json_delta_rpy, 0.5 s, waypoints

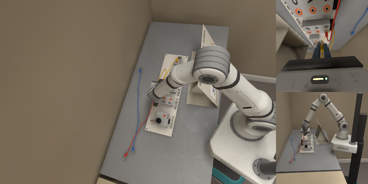R 551 26 989, 26 -62 -74, 93 37 2, 12. Base. Camera 229 406 1940, 39 -23 -89, -78 -60 -19

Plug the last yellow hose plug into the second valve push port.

{"arm": {"position": {"x": -5.8, "y": -20.2, "z": -40.0}, "rotation": {"roll": -3.3, "pitch": -0.5, "yaw": 0.4}, "grip": 0.00}}
